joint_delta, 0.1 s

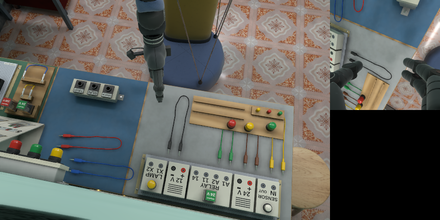R joints 122 34 -115 136 -67 -5 -3, 613 -102 126, 31 6 -95, -93 -20 -32, 90, tips 0 -62 177, 15 50 178, -15 50 178. Torso joints 573. Base. Camera 1008 -26 949, -34 -5 -94, -9 100 -2

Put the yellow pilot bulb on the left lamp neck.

R486450516483517497491482t500509500i500488500m500488500 B500500500
